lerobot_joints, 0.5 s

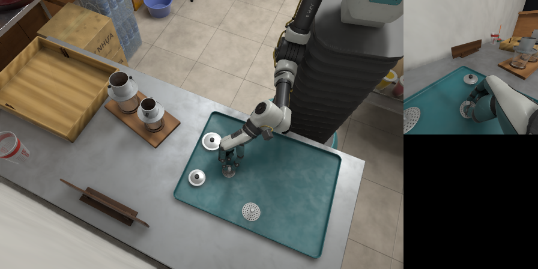R joints 12 6 83 -33 -56 101, 554 -360 37, 59 7 -80, 19 -98 6, 3, tips 15 33 125, 16 58 126, 6 44 74, -10 40 66, -22 39 60. Torso joints 379. Base. Camera 902 -380 943, -44 -10 -89, -21 98 0
{"j1.pos": 11.7, "j2.pos": 6.2, "j3.pos": 82.7, "j4.pos": -33.4, "j5.pos": -55.9, "j6.pos": 101.4, "grip.pos": 3, "thumb_x.pos": 14.9, "thumb_y.pos": 33.2, "thumb_z.pos": 124.7, "index_x.pos": 15.8, "index_y.pos": 58.4, "index_z.pos": 126.0, "middle_x.pos": 6.3, "middle_y.pos": 43.6, "middle_z.pos": 74.1, "ring_x.pos": -9.9, "ring_y.pos": 40.2, "ring_z.pos": 66.0, "little_x.pos": -21.6, "little_y.pos": 39.0, "little_z.pos": 59.7, "t1.pos": 379.3, "forward.pos": 0.0, "left.pos": 0.0, "turn_left.pos": 0.0}

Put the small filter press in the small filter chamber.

{"j1.pos": 11.8, "j2.pos": 6.7, "j3.pos": 85.6, "j4.pos": -32.2, "j5.pos": -58.9, "j6.pos": 100.1, "grip.pos": 0, "thumb_x.pos": 16.4, "thumb_y.pos": 47.8, "thumb_z.pos": 119.8, "index_x.pos": 18.3, "index_y.pos": 44.4, "index_z.pos": 120.5, "middle_x.pos": 6.4, "middle_y.pos": 43.7, "middle_z.pos": 68.9, "ring_x.pos": -9.8, "ring_y.pos": 40.2, "ring_z.pos": 60.9, "little_x.pos": -19.9, "little_y.pos": 39.1, "little_z.pos": 54.5, "t1.pos": 379.3, "forward.pos": 0.0, "left.pos": 0.1, "turn_left.pos": 0.0}
